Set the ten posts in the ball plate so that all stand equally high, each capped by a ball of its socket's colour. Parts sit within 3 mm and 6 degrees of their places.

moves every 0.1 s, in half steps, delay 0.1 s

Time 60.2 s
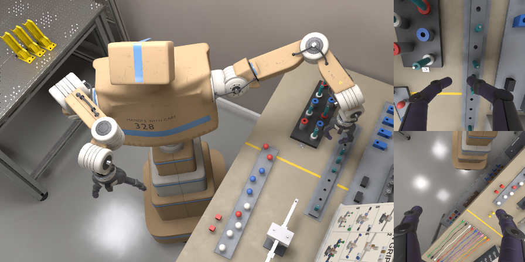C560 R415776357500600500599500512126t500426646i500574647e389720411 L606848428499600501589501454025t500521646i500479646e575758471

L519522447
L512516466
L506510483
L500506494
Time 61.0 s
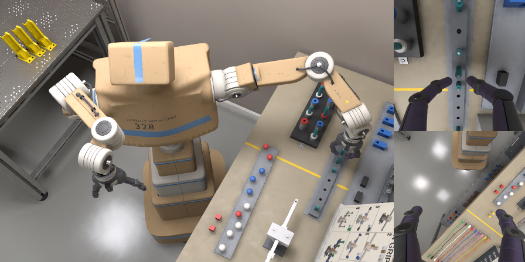C560 R415776357500600500599500512126t500426646i500574647e389720412 L611854417500600500589500454025t500521646i500479646e578764456

L497532506
L497534506
L497528503t500495500i500504500
L497516503
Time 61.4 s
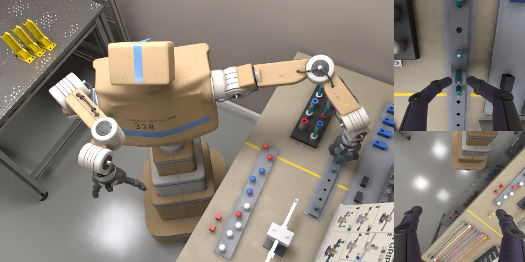C560 R416776357500600500599500512126t500426646i500574647e389720411 L610861417500600500589500454025t500521646i500479646e578767456

L497506503t500495500i500504500
Lt500495500i500504500
Lt500495500i500504500
Lt500495500i500504500
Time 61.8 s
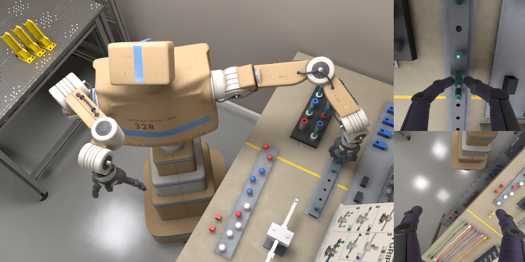C560 R415776357500600500599500512126t500426646i500574647e389720411 L611863417500600500589500454014t500514646i500484646e579768455

Lt500497499i500505498
L496484504t500490495i500517492
L496472507t500483491i500528486
L492460521t500480489i500530484
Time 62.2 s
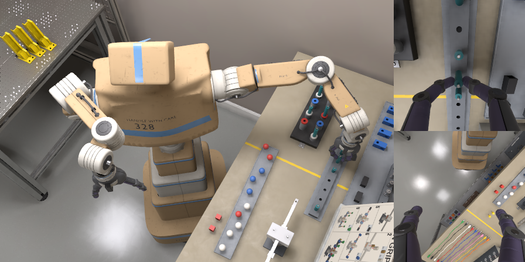C560 R416776357500600500599500512126t500426646i500574647e389720411 L611860417500600500589500454009t500512645i500486646e578767456

L486454541
L477458563e487460559
L473468583e478446567
L469474595
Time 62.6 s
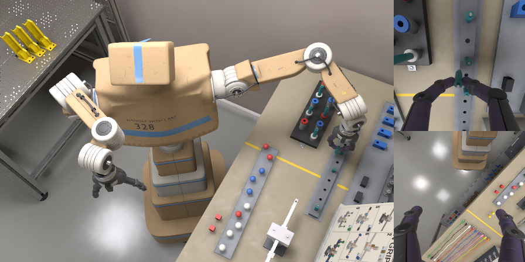C560 R416776357500600500599500512126t500426646i500574647e389720412 L608853427501600500589499454008t500511645i500486646e577762465

L469476595
L469476595
L472478590
L475484581
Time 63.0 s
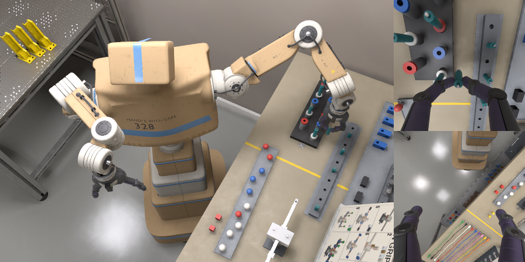C560 R415776357500600500599500512126t500426646i500574647e389720411 L602849446501600500589499454008t500511645i500486646e570751480

L478490564
L485496542
L492502524
L497504511
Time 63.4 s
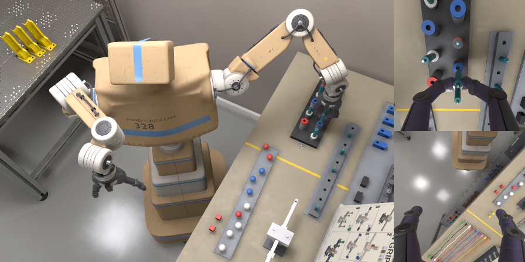C560 R415776357500600500599500512126t500426646i500574647e389720411 L598848458500600500589500454008t500511645i500486646e563747489

L498502504
hold
hold
L496498501
L497500500
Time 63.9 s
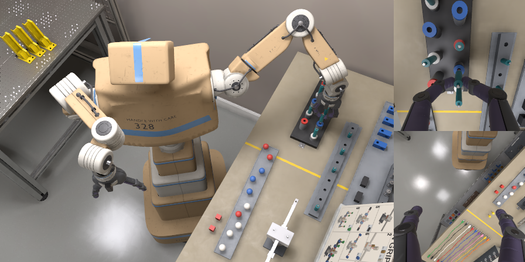C560 R415776357500600500599500512126t500426646i500574647e389720411 L598849459500600500589500454008t500511645i500486646e563747490

L497504500
L499506501
L499506501
L499506501
